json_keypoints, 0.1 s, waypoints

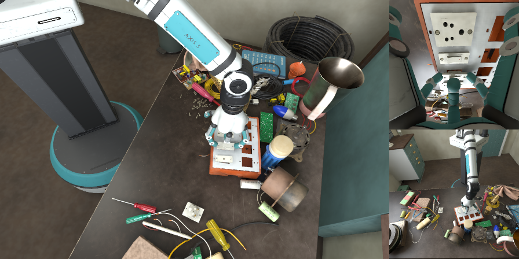R 582 484 70, 19 -8 -98, 98 8 18, 101, tips 0 -118 127, 111 -37 129, 23 28 148, 12 -17 93, -32 -10 147. Camera 821 240 723, -43 23 -87, 43 90 2
{"arm": {"points": [559.3, 494.0, 187.6, 522.5, 479.1, 59.2, 641.3, 488.9, 81.2], "thumb": [0.0, -118.4, 127.1], "index": [111.3, -36.6, 129.4], "middle": [22.7, 28.4, 147.6], "ring": [12.0, -17.4, 93.4], "little": [-32.1, -10.5, 147.5]}}

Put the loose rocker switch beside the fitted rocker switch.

{"arm": {"points": [560.2, 494.5, 189.0, 524.4, 479.1, 61.1, 639.9, 489.4, 81.8], "thumb": [0.0, -118.5, 127.0], "index": [111.5, -36.7, 129.1], "middle": [18.6, 25.1, 146.7], "ring": [12.0, -17.4, 93.2], "little": [-27.8, -8.2, 145.7]}}
